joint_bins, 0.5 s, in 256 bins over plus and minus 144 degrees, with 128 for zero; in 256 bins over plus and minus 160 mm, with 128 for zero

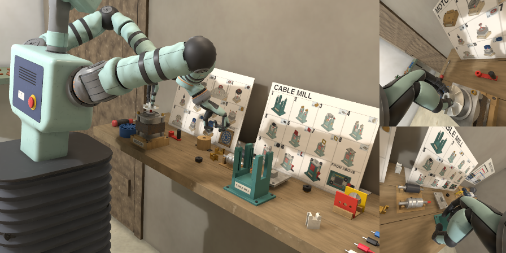R joints 115 87 -116 131 -146 98 -88, 432 -343 153, 0 0 -100, 60 -80 0, 9, tips 14 24 91, 14 55 92, 5 36 62. L joints 126 22 -103 97 -116 116 -66, 423 8 176, -2 3 -100, -46 -89 -1, 12, tips 13 -25 104, 18 -49 105, 4 -51 106. Torso joints 252. Base. Camera -533 -1280 612, 64 70 -32, 75 -66 6

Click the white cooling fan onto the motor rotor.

128 128 128 128 128 128 128 29 128 128 128 128 128 128 128 128 128 127 128 128 128 127 128 128 0 128 128 128 128 128 128 128 128 128 128 128 128 128
